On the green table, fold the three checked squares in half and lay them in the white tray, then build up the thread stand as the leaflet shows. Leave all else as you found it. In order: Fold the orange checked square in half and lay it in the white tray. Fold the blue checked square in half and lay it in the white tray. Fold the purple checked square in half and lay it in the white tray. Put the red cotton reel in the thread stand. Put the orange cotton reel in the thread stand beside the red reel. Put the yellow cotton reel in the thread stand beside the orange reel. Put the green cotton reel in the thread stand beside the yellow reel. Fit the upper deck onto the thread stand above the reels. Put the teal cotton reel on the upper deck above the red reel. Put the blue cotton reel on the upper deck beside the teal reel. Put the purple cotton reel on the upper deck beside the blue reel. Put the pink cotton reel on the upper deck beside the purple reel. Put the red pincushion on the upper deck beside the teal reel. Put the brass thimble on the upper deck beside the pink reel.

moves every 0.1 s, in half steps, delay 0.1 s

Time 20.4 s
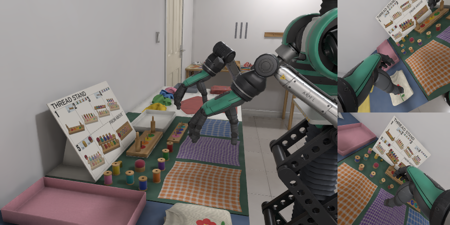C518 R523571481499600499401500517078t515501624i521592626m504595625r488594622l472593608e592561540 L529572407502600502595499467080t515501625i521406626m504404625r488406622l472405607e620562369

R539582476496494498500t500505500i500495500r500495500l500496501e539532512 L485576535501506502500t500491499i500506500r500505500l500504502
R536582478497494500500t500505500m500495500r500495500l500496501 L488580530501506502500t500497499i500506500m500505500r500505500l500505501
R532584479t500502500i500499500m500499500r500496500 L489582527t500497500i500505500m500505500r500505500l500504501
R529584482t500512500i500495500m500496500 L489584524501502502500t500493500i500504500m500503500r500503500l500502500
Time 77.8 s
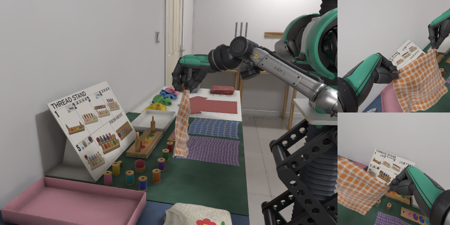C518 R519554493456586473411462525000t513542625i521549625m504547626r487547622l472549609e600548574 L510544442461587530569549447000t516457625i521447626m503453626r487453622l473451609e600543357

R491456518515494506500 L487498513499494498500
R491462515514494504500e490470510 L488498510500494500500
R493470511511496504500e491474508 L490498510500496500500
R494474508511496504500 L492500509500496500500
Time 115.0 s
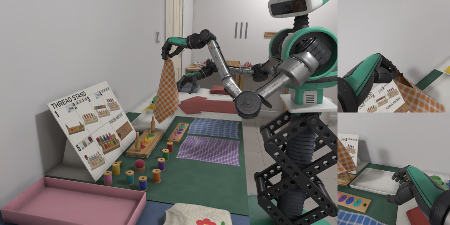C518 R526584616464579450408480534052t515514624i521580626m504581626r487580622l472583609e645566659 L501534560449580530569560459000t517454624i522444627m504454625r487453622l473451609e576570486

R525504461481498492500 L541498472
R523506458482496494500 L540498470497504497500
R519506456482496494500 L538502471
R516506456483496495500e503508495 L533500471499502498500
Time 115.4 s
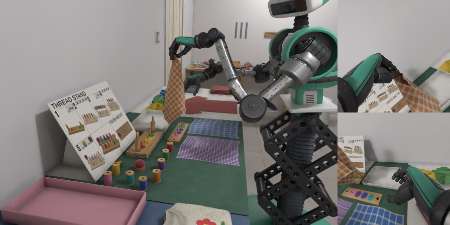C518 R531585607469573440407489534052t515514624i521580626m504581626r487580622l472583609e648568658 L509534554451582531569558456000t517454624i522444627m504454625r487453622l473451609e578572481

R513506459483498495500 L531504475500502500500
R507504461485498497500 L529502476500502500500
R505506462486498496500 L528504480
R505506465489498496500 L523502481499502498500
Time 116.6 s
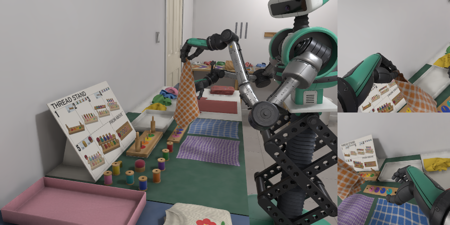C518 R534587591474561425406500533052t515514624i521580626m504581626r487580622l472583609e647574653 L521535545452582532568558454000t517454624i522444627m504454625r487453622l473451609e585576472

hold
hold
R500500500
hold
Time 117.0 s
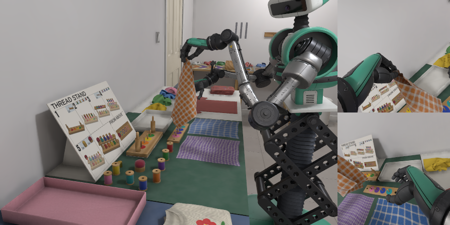C518 R534587591474561425406500533052t515514624i521580626m504581626r487580622l472583609e647574653 L521535545452582532568558454000t517454624i522444627m504454625r487453622l473451609e585576472

hold
hold
hold
hold
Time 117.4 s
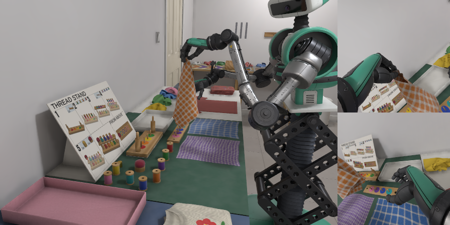C518 R534587591474561425406500533052t515514624i521580626m504581626r487580622l472583609e647574653 L521535545452582532568558454000t517454624i522444627m504454625r487453622l473451609e585576472

hold
hold
hold
hold
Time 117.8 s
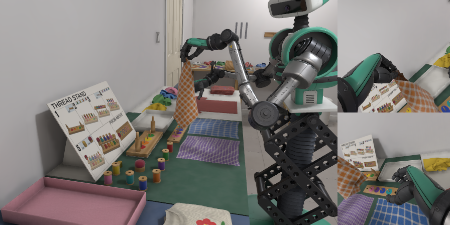C518 R534587591474561425406500533052t515514624i521580626m504581626r487580622l472583609e647574653 L521535545452582532568558454000t517454624i522444627m504454625r487453622l473451609e585576472

hold
hold
hold
hold
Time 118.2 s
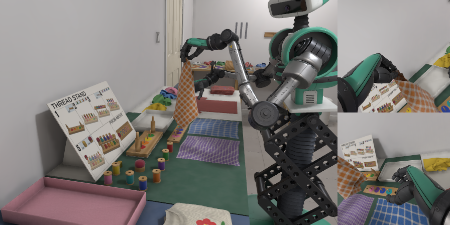C518 R534587591474561425406500533052t515514624i521580626m504581626r487580622l472583609e647574653 L521535545452582532568558454000t517454624i522444627m504454625r487453622l473451609e585576472

hold
hold
hold
hold
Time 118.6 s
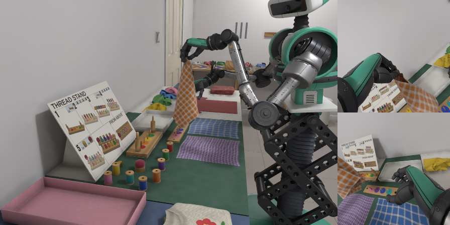C518 R534587591474561425406500533052t515514624i521580626m504581626r487580622l472583609e647574653 L521535545452582532568558454000t517454624i522444627m504454625r487453622l473451609e585576472

hold
hold
hold
hold
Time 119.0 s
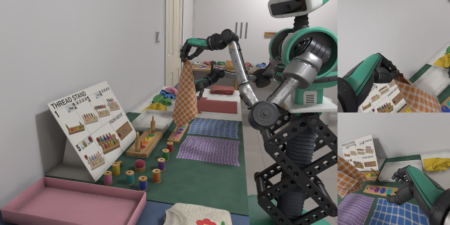C518 R534587591474561425406500533052t515514624i521580626m504581626r487580622l472583609e647574653 L521535545452582532568558454000t517454624i522444627m504454625r487453622l473451609e585576472

hold
hold
hold
hold
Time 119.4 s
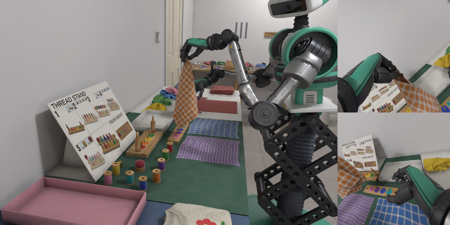C518 R534587591474561425406500533052t515514624i521580626m504581626r487580622l472583609e647574653 L521535545452582532568558454000t517454624i522444627m504454625r487453622l473451609e585576472

hold
hold
hold
hold
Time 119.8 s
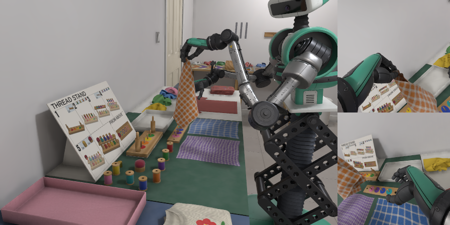C518 R534587591474561425406500533052t515514624i521580626m504581626r487580622l472583609e647574653 L521535545452582532568558454000t517454624i522444627m504454625r487453622l473451609e585576472

hold
hold
hold
hold
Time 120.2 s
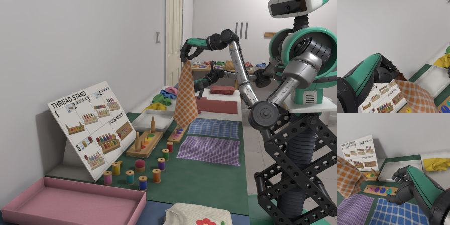C518 R534587591474561425406500533052t515514624i521580626m504581626r487580622l472583609e647574653 L521535545452582532568558454000t517454624i522444627m504454625r487453622l473451609e585576472

L502500499497502497500
L502502499492506494500
L500504497488508489500
L500506497485512484500
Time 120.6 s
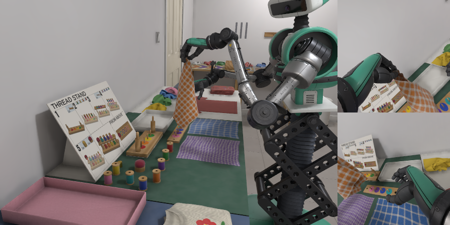C518 R534587591474561425406500533052t515514624i521580626m504581626r487580622l472583609e647574653 L521535545455584531568554451000t517454624i522444627m504454625r487453622l473451609e584575472

L500506497480514482500
L500506497479516481500
L503508497479516481500
L503508497478516479500
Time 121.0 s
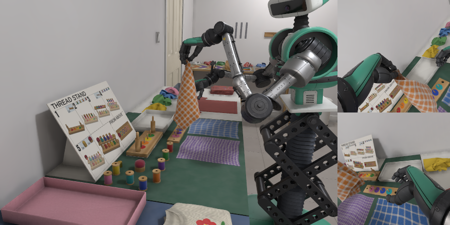C518 R534587591474561425406500533052t515514624i521580626m504581626r487580622l472583609e647574653 L522537544469592523569538438000t517454624i522444627m504454625r487453622l473451609e578569472

L503506497478516479500
L500506497478516479500
L502508499479516481500
L502508499479516481500e474458500
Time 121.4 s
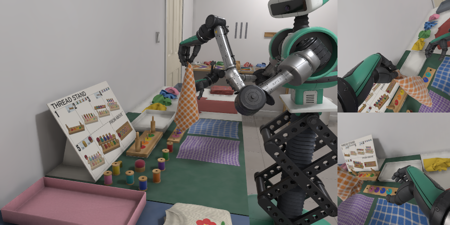C518 R534587591474561425406500533052t515514624i521580626m504581626r487580622l472583609e647574653 L523539543485598511565519426000t517454624i522444627m504454625r487453622l473451609e572562474

L503508497478516479500e475450492
L502508496478516479500e477446488
L503508497480514482500e481452492
L502508499483512483500e484456493
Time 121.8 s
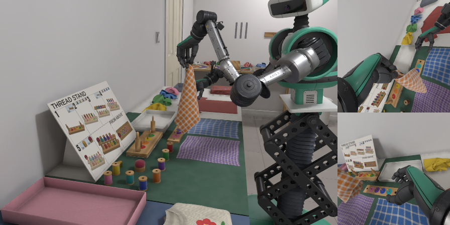C518 R534587591474561425406500533052t515514624i521580626m504581626r487580622l472583609e647574653 L524541542499600497557498418000t517453624i522444627m504454625r487453622l473451609e568553473

L502506499487510487500e486464496
L500502500490508490500
hold
hold
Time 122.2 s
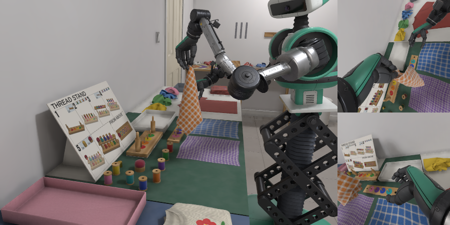C518 R534587591474561425406500533052t515514624i521580626m504581626r487580622l472583609e647574653 L524542542507599488551486415000t517453624i522444627m504454625r487453622l473451609e565546473

L502500499
hold
hold
hold
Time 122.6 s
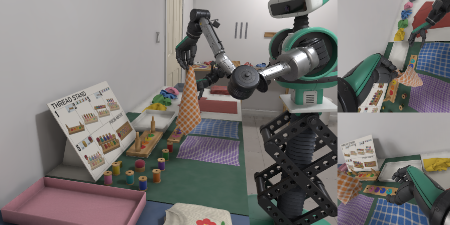C518 R534587591474561425406500533052t515514624i521580626m504581626r487580622l472583609e647574653 L524542541507599488551486415000t517453624i522444627m504454625r487453622l473451609e565546473

hold
hold
hold
hold
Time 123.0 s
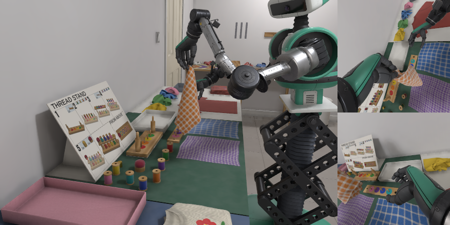C518 R534587591474561425406500533052t515514624i521580626m504581626r487580622l472583609e647574653 L524542542507599488551486415000t517453624i522444627m504454625r487453622l473451609e565546473

hold
hold
hold
hold
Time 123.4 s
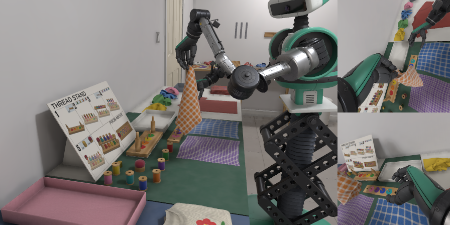C518 R534587591474561425406500533052t515514624i521580626m504581626r487580622l472583609e647574653 L524542542507599488551486415000t517453624i522444627m504454625r487453622l473451609e565546473

hold
hold
hold
hold
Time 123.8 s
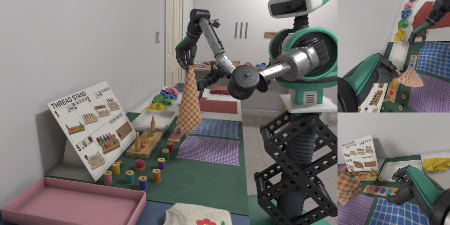C518 R534587591474561425406500533052t515514624i521580626m504581626r487580622l472583609e647574653 L524542542507599488551486415000t517453624i522444627m504454625r487453622l473451609e565546473

hold
R497498500500496500500m500499500
R493496498502494499500t500501500i500499500r500499500l500499500
R489494496502490499500
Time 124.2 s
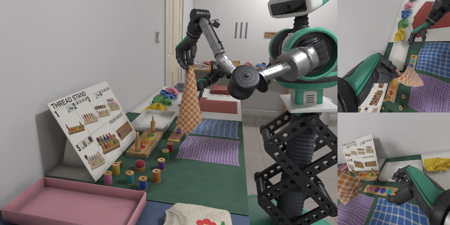C518 R534587591475561425405500531052t515514624i521580626m504580626r487580622l472583609e647574653 L524542542507599488551486415000t517453624i522444627m504454625r487453622l473451609e565546473

R487494493502488499500r500498500l500498500
R484492493502484499500t500505500i500497500m500498500
R480490491502480499500t500502500m500497500r500498500
R477490488500478497500t500504500m500498500l500499500
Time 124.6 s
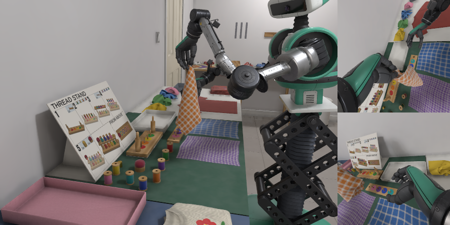C518 R531586590483563424403501522047t515516625i521578626m504579626r487579622l472581609e642572653 L524542542507599488551486415000t517453624i522444627m504454625r487453622l473451609e565546473

R476490486500476497500t501508499i500495499m500497499r500498500l500497500
R477490485502476499500t500502500i500498500m500499500l500498500
R479490484502476499500t500506499i500496499m500497499r500497500l500497500
R480490482502476499500t500497500i500501500m500498500
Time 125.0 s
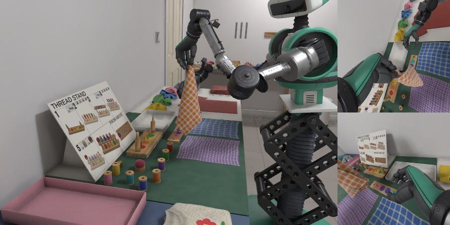C518 R527584587497563423400502506039t515521624i521574625m504576625r487577622l472578609e633570652 L524542542507599488551486415000t517453624i522444627m504454625r487453622l473451609e565546473

R480492482502476499500t500499500i500499500m500498500r500497500
R480490482502476499500t500501500m500500501l500498500
R482492481503476497500t500507499i500496500m500499500r500498500
R482492478503476497500t499500500i500500501
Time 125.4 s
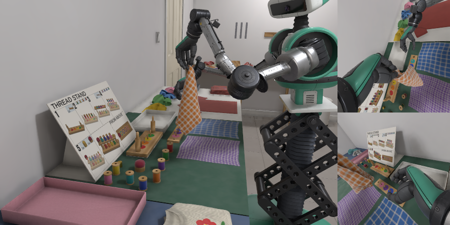C518 R524582583511564424401504488037t515522624i521573625m504575626r487574622l472576609e624569647 L524542542507599488551486415000t517453624i522444627m504454625r487453622l473451609e565546473

R482494478503476497500t500504500i500497500m500497500r500499500l500498500
R485494476503476497500t500497501i500500501m500498500
R487492474504476499500t500502500i500497499m500499500r500499500
R490492472503476500500t500498500i500500499m500499500
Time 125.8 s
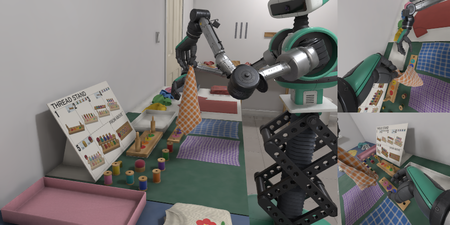C518 R521581579525565428404506472032t515524624i521571626m504572625r487572622l472574609e614566641 L524542542507599488551486415000t517453624i522444627m504454625r487453622l473451609e565546473

R493494469503476500500t500499500i500499500m499500500r500498500l501499500
R496496467504478499500t500499500m500498500
R496494467504478499500t500501500m500498500l500498500
R498494466504478499500t500504500i500499500l500499500
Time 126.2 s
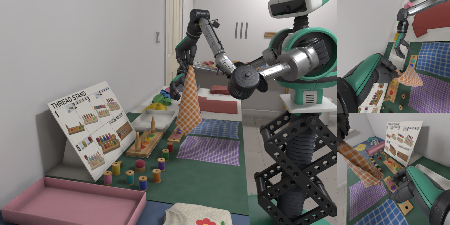C518 R520580573537566435410507456032t515523624i521570626m504571625r487570622l473573609e606562635 L524542542507599488551486415000t517453624i522444627m504454625r487453622l473451609e565546473

R499496467503478497500t500501500m500499500r500499500l500499500
R500496472503482497500
R501496476503486500500
R502498480501488502500
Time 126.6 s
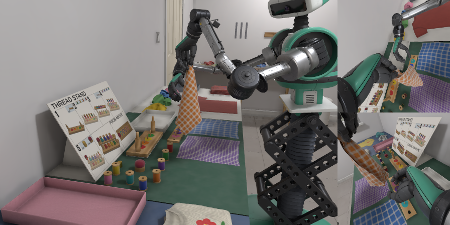C518 R521580567547567442418510444030t515525624i521569626m504570625r487570622l473572609e599558628 L524542541507599488551486415000t517453624i522444627m504454625r487453622l473451609e565546473

R501500486500492500500
R499500493502496499500
hold
R500498500
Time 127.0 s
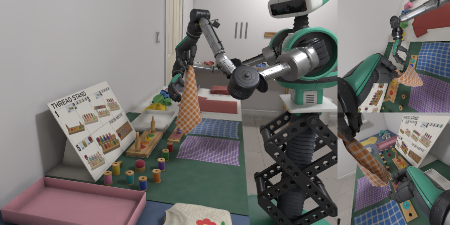C518 R521580564550568445420510440030t515525624i521569626m504569625r487569622l473572609e597556625 L524542542507599488551486415000t517453624i522444627m504454625r487453622l473451609e565546473

hold
hold
R508498488
R515496477498500501500
R520494471
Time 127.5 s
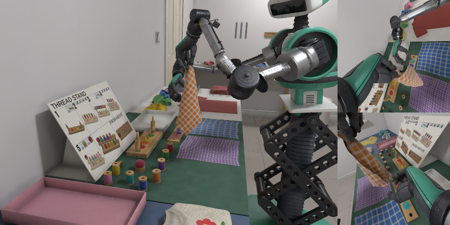C518 R522579563549568445420510440030t515525624i521569626m504569625r487569622l473572609e597556625 L524542542507599488551486415000t517453624i522444627m504454625r487453622l473451609e565546473

R521494472e509508508
R521496472
R520496474
R513498481
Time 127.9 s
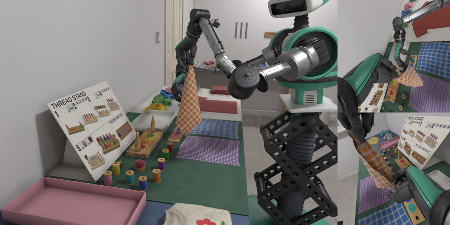C518 R526579558549568445420509440030t515525624i521569626m504569625r487569622l473572609e599558626 L524542542507599488551486415000t517453624i522444627m504454625r487453622l473451609e565546473

hold
hold
Rt500502500i500496500m500497500r500497500l500497500
Rt500504500i500494500m500495500r500494500l500495500
Ri500494500m500495500
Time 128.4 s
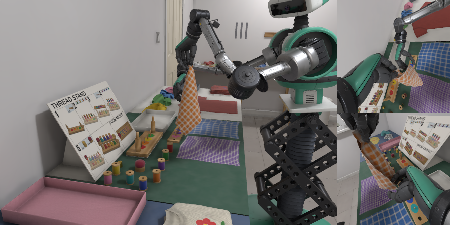C518 R527578556549568445420509440029t515525624i521568626m504569625r487569622l473571609e599559626 L524542542507599488551486415000t517453624i522444627m504454625r487453622l473451609e565546473

Rt500504500i500494500m500495500r500494500l500495500
Rt500504500i500494500m500495500r500494500l500495500
Ri500494500m500495500r500494500l500494500
Rt500503500i500494500m500495500r500494500l500494500
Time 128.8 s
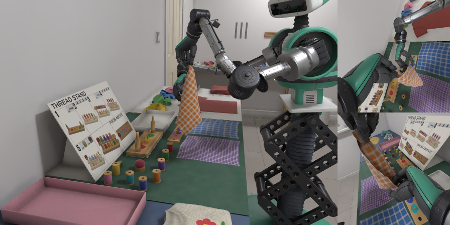C518 R527578556549568445420509440017t515530624i521561626m504562625r487561622l472565609e599559626 L524542541507599488551486415000t517453624i522444627m504454625r487453622l473451609e565546473

Rt500504500i500494500m500495500r500494500l500494500
Rt500504500i500493499m500495500r500494500l500494500
Rt500504500i500493499m500495500r500494500l500494500
Rt500504500i500494499m500495500r500494499l500494500
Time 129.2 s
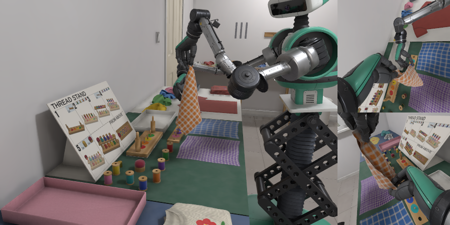C518 R527578556549568445420509440006t515534624i521553626m504556625r487554622l472557610e599559626 L524542542507599488551486415000t517453624i522444627m504454625r487453622l473451609e565546473

Rt500504500i500499500m500495500r500498499l501497500
Rt500505500i500497499m500494500r500497500l501495500
Rt500506500
Rt500503499i500498499m500498499
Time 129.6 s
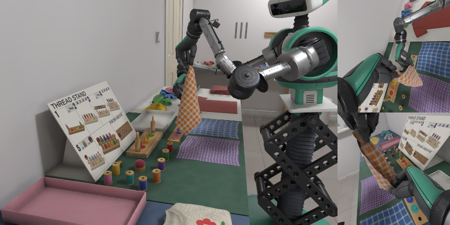C518 R527578556549568445420509440000t515536625i521550625m504551626r487549621l472551610e599559626 L524542542507599488551486415000t517453624i522444627m504454625r487453622l473451609e565546473

Rt501511497i499493498m501496498
Rt501519494i499490496m501494497
Rt502523492i498489495m501493497
hold
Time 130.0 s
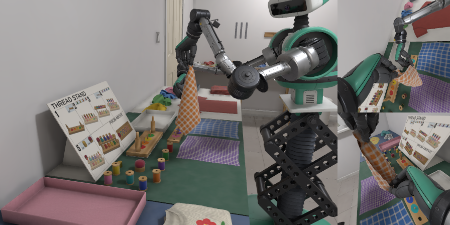C518 R527578556549568445420509440000t515537625i522550625m504548625r487547622l473548610e599559626 L524542542507599488551486415000t517453624i522444627m504454625r487453622l473451609e565546473

hold
hold
hold
hold
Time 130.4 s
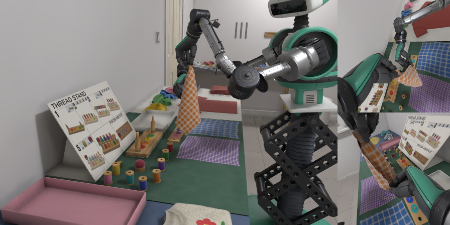C518 R527578556549568445420509440000t514538625i519550625m505547625r487547622l473548610e599559626 L524542542507599488551486415000t517453624i522444627m504454625r487453622l473451609e565546473

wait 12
R501494504 L500500500502500499500e500492490
R503490510501502504500 L499500498503500497500e502490483
R505484516502504506500 L498500494505498496500e502490480
R506482521503506507500 L498500491505498496500e505494481
R507476525503508507500 L497500490506496495500
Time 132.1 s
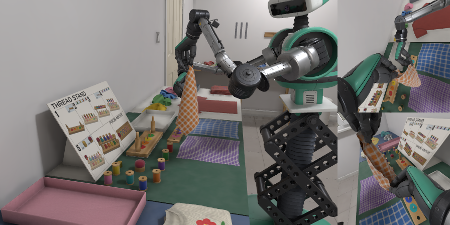C518 R527577558547569445419508441000t514538625i519550625m505547625r487547622l473548610e600559628 L524542541509599490551487415000t517453624i522444627m504454625r487453622l473451609e565544470

R508472529506508511500 L494498489508496494500
R511468532507510512500 L494502489511496491500
R511464535507510512500 L494504489511496491500
R511460535507512512500 L494506489511494491500
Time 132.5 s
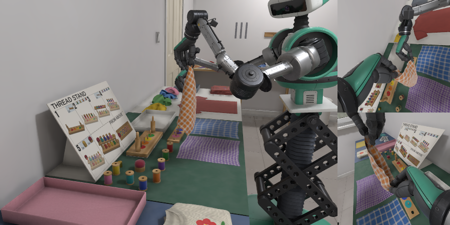C518 R528572563538574445416504447000t514538625i519550625m505547625r487547622l473548610e604559635 L523543539513599495553489416000t517453624i522444627m504454625r487453622l473451609e566545468

R509458534509512514500 L494504489511494491500
R507460528510512515500 L495506491512494490500
R505460522509510514500 L495506491512494490500
R503460516509512514500 L497508493512494490500
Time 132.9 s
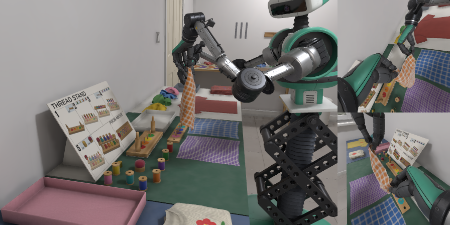C518 R529564570526581447411499454000t514538625i519550625m505547625r487547622l473548610e608558642 L522544538519598504555492417000t517453624i522444627m504454625r487453622l473451609e568547466

R499460511509512514500 L496508495512494490500
R499460506510512515500 L499510498514492489500
R498460504510510515500 L499510498517492489500
R498462504510512515500 L499514498517492489500
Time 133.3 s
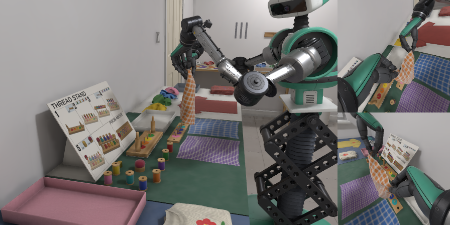C518 R529556573514586451408492462000t514538625i519550625m505547625r487547622l473548610e610555646 L522545537526596514559496419000t517453624i522444627m504454625r487453622l473451609e570550464

R497462503510512515500 L499516498514490489500
R498462501510512515500e500478513 L497518500514490489500
R500462503510510515500 L497518500514490489500
R501462502510512515500 L497520500514492489500
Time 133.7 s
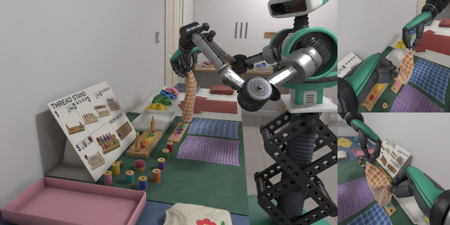C518 R528549574500590456406485469000t514538625i519550625m505547625r487547622l473548610e609551648 L522548537532591526564499423000t517454624i522444627m504454625r487453622l473451609e573554463

R500466500510512515500 L498520501517492489500
R500466500510512515500 L497518503517490489500
R502466499510512515500 L497518503514490489500
R503466497510512515500 L498516504514490489500
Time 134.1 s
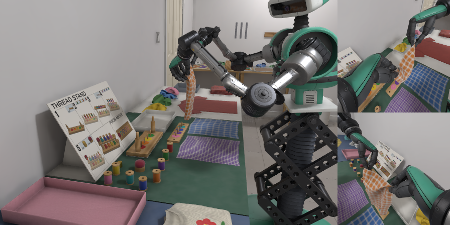C518 R527542574487592463406477475000t514538625i519550625m505547625r487547622l473548610e609548649 L521552538537585538569502427000t517454624i522444627m504454625r487453622l473451609e576559461

R503470497510512512500 L499514506515490490500
R502472496510512512500 L502512509515490490500
R499472493510514512500 L504514512515490490500
R498474491510514512500 L504514515515490490500
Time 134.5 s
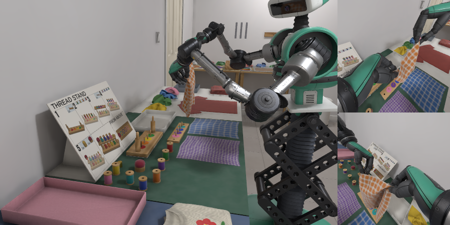C518 R527536574475592471407469481000t514538625i519550625m505547625r487547622l473548610e607545649 L521555540540578549574504433000t517454624i522444627m504454625r487453622l473451609e579563461

R497474490510512512500 L504512517514490491500
R497478490509510511500 L505510516512492493500
R498480491508510509500 L507508515511492491500
R499486493506510508500 L506508513509492492500
